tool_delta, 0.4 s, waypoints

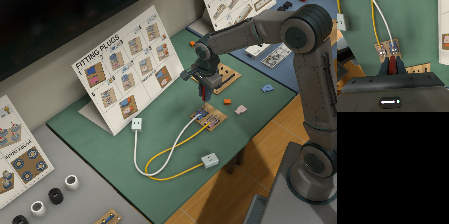R 103 1059 980, 0 100 1, -60 -1 80, 20. Base. Camera 1932, -2 76 65, 100 2 0

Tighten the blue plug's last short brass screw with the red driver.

R500501503501500509494
